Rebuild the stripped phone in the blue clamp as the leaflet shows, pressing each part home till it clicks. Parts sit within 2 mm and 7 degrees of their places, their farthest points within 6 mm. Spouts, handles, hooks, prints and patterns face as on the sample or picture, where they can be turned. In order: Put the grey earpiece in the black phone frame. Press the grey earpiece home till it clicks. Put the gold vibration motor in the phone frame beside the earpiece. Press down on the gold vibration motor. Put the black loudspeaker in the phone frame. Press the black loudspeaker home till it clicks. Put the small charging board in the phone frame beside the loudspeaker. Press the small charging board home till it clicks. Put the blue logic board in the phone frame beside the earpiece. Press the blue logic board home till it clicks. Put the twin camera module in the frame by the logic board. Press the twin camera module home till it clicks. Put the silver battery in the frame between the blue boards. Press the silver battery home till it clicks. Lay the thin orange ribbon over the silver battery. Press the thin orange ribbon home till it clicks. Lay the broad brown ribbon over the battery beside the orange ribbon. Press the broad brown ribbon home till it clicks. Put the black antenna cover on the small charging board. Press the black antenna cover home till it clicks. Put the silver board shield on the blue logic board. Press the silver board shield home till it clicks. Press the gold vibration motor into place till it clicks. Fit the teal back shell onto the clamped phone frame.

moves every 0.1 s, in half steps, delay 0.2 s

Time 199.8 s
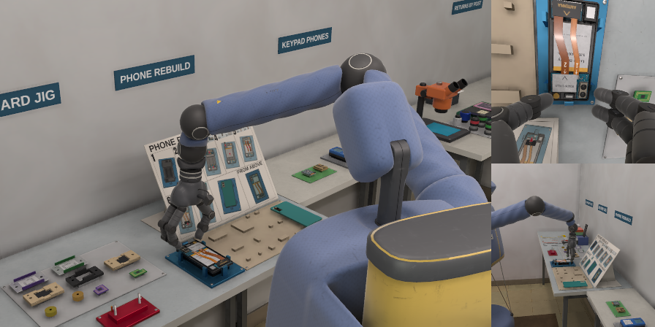C524 R463719625493599492428489431062t500457669i515542671m485542671e575602623

R498500495
R495502491
R495502491
R494502493
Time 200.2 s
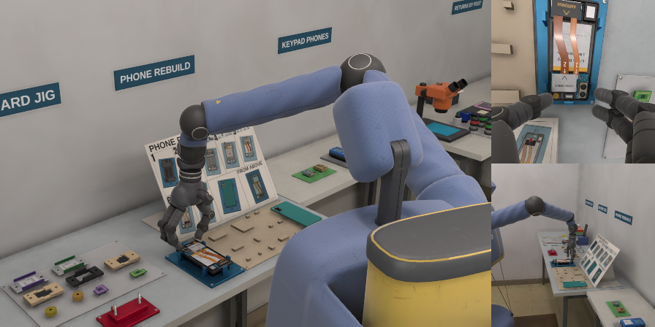C524 R462720625493599492428490431062t500457669i515542671m485542671e574602623

R497502497
R499502497
R499500497
hold
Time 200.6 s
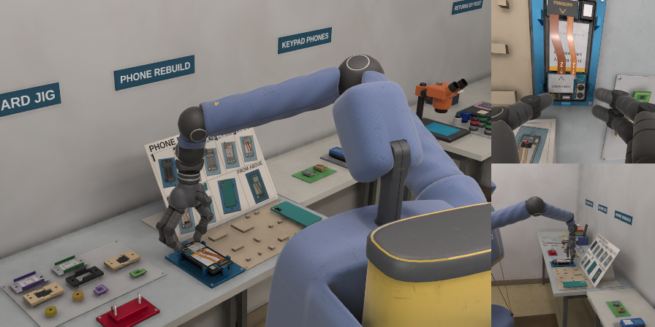C524 R462721624493599492428490431062t500457669i515542671m485542671e573603623

R497498497e493498497
R498498495
R498498495
R497498497
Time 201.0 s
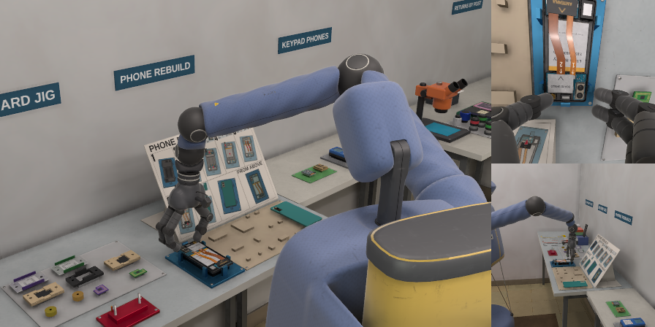C524 R461721624493599492428490431062t500457669i515542671m485542671e573602622

R497498497
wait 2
R497498497
hold
Rt500501500
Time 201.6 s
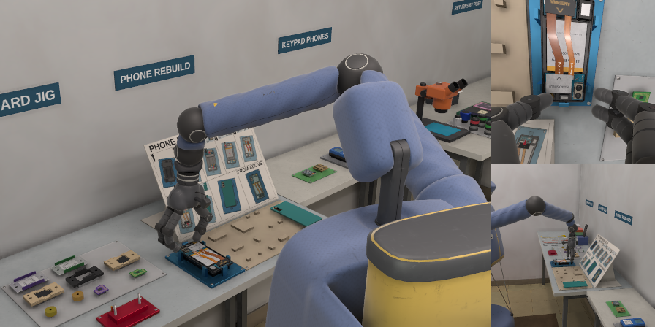C524 R461721623493599493428490431063t500456669i515542671m485542671e572602622

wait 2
R501498498
hold
R502498501
hold
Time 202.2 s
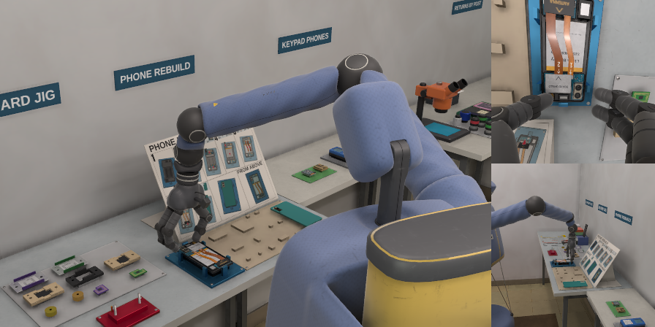C524 R461721623493599493428490431062t500457669i515542671m485542671e572602622

R502494501
R502492501
R505490504
R509492506
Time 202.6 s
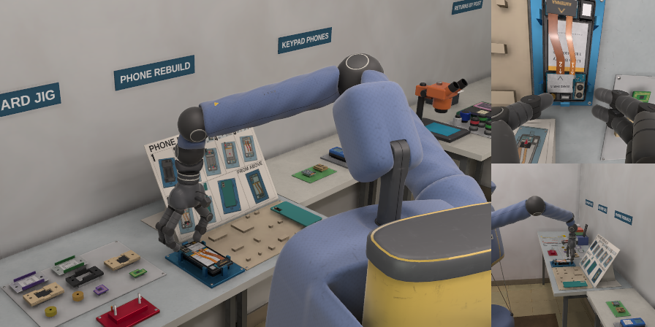C524 R461720624493599492428490431062t500457669i515542671m485542671e573602622

R506494502
hold
hold
R499500497t500502497i500497495m500497495
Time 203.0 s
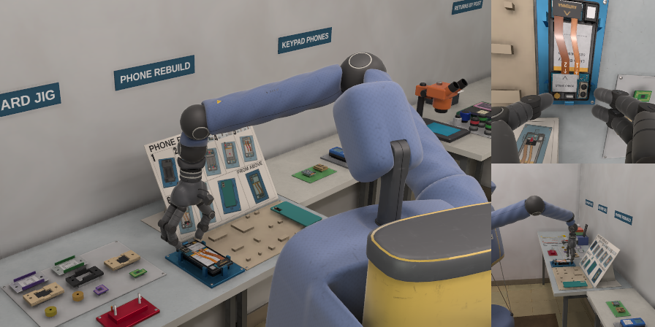C524 R463719625493599492428489431062t500457669i515542671m485542671e574601622

R499502497499500502500t500502499i500499500m500499500
R499504497t500504499i500497500m500497500
R499504497t500501498i500501500m500501500
Rt500501500i500497498m500497498
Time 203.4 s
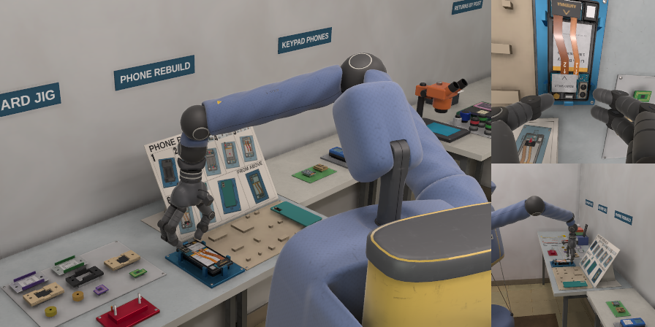C524 R463720625492599492428489431058t500459668i515540670m485540669e575602623

Rt500501501i500497498m500497498
Rt500498500i500499498m500499498
Rt500499499i500501500m500501500
Rt500502499i500499500m500499500
R499500497t500500499i500501500m500501500
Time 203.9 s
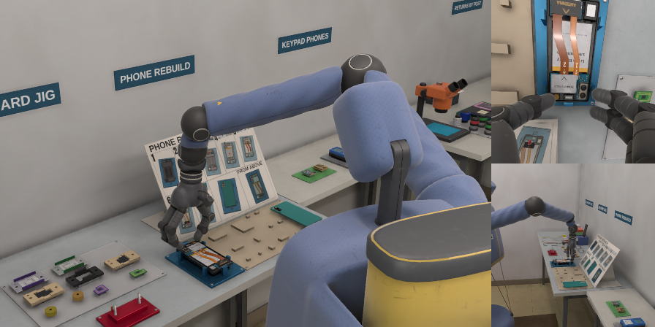C524 R462721625492599492428489431054t500461668i515537668m485537667e575602623

R499504497t500500498i500500499m500500499
R501504498497500501500m500501499
R500504500
R498502499500500500500
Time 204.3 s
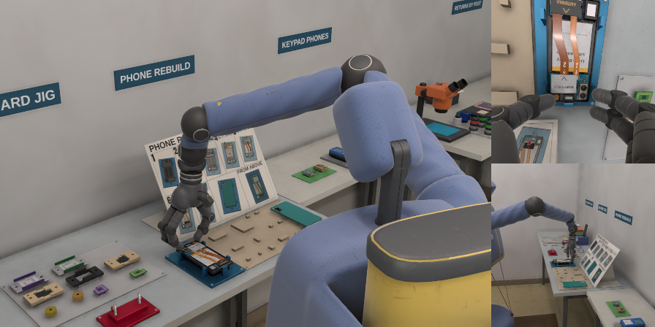C524 R462721625492599492428489431055t500461666i515538667m485538667e575603623

R497500497
R498498495
R498500495
hold
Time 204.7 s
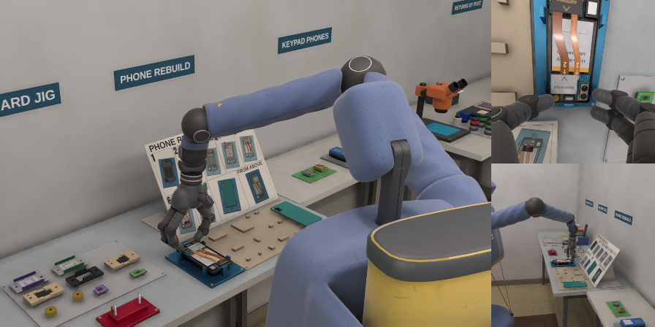C524 R462722625492599491428488431055t500460665i515538667m485538666e575604624

R497498497
R496498494
hold
hold
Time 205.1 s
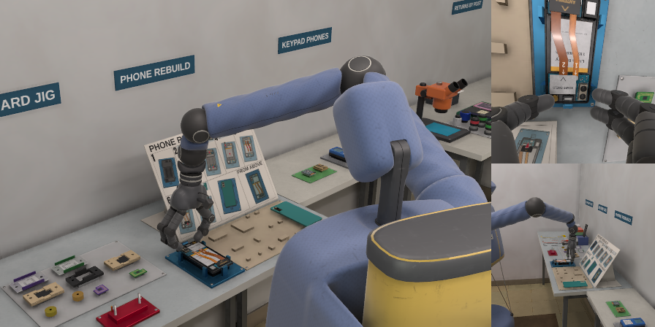C524 R462722624492599491428488431056t500460664i515538667m485538666e574604623

R497500497
hold
hold
hold
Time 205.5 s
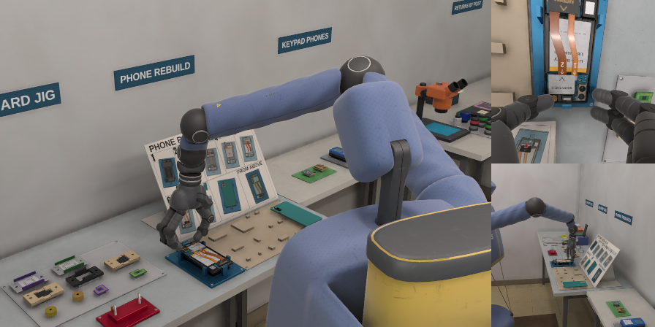C524 R462722624492599491428488431056t500459664i515538667m485538666e574604623

R497498497
hold
R498496495
R498494495t500502500
hold
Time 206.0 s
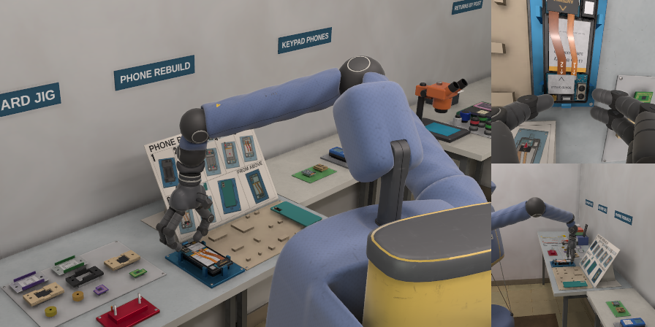C524 R462722624492599491428488431057t500459665i515538667m485538666e574604623

R497496497t500503500
hold
hold
Rt500504499
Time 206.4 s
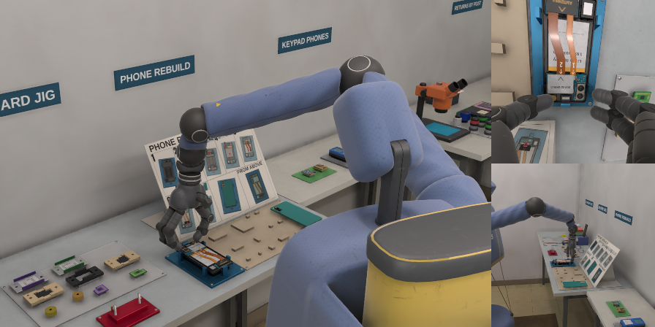C524 R461721624492599491428488431057t500458665i515538667m485538666e574603623

hold
hold
R498498495t500504499
hold
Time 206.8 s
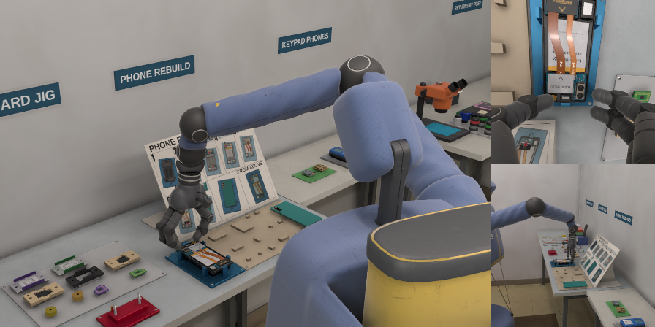C524 R461721624492599491428488431057t500459665i515538667m485538666e574603623

R496498494t500504499
R496498494
R496498494
R496498494t500504499
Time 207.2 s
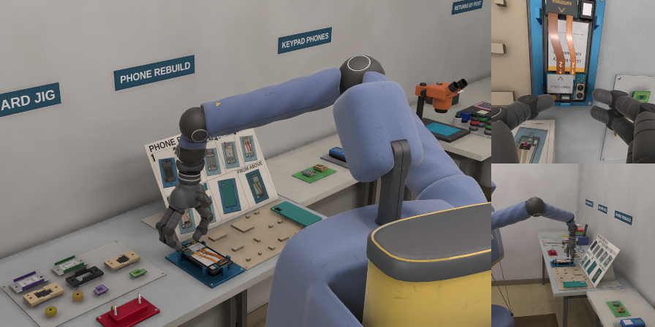C524 R461721624492599491428488431056t500459665i515538667m485538666e574603623

hold
hold
hold
Rt500499501
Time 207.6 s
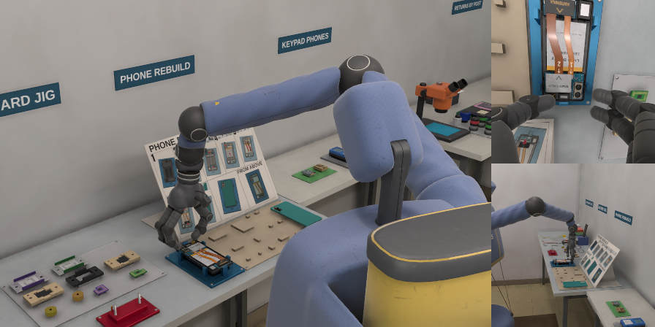C524 R461720623492599492428488431053t500462663i515538667m485538666e573603623

Rt500498502
Rt500496502
hold
Rt500496502
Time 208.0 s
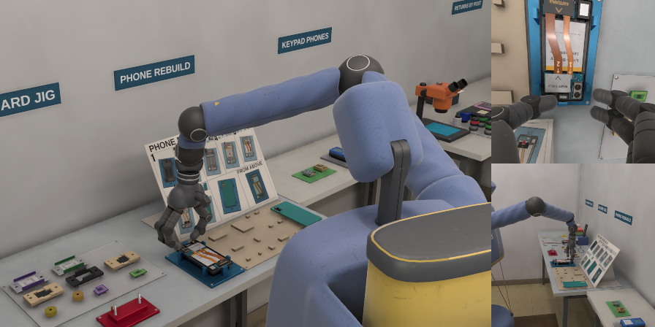C524 R461720623492599491428488431051t500464663i515538667m485538666e573603623

Rt500496501
Rt500496501
Rt500497501
Rt500498501
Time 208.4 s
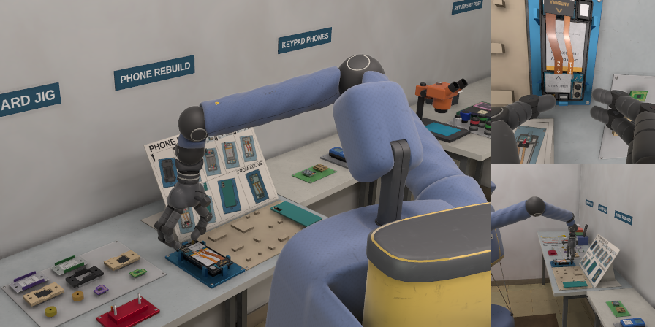C524 R461720623492599492428488431054t500461664i515538667m485538666e573603623

Rt500500501
hold
Rt500502500
hold
